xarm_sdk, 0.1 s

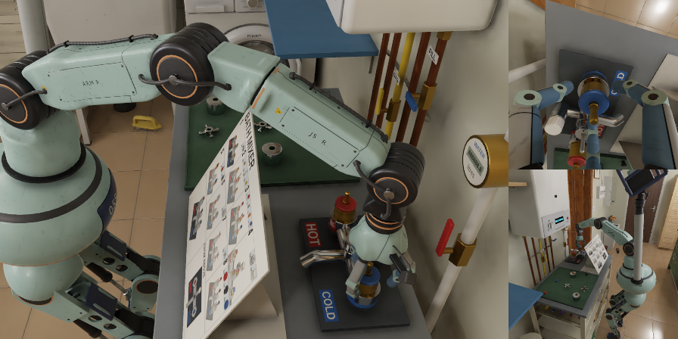R 587 -299 104, 0 1 -100, -96 28 1, 67, tips 0 -42 146, 36 20 146, -37 20 147. Base. Camera 349 -807 827, 4 75 -66, 100 -6 0
arm.set_servo_cartesian([586.5, -299.1, 103.8, 179.6, 0.3, -106.0])
arm.set_gripper_position(401)
arm.move_thumb(0.0, -41.9, 146.2)
arm.move_index(35.9, 19.6, 146.4)
arm.move_middle(-36.6, 20.2, 146.7)
base.move(0.0, 0.0, 0.0)

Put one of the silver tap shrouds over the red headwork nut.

arm.set_servo_cartesian([586.6, -299.0, 103.7, 179.7, 0.4, -106.0])
arm.set_gripper_position(441)
arm.move_thumb(0.0, -44.6, 146.8)
arm.move_index(39.5, 22.6, 146.5)
arm.move_middle(-40.0, 22.3, 146.8)
base.move(0.0, 0.1, 0.0)
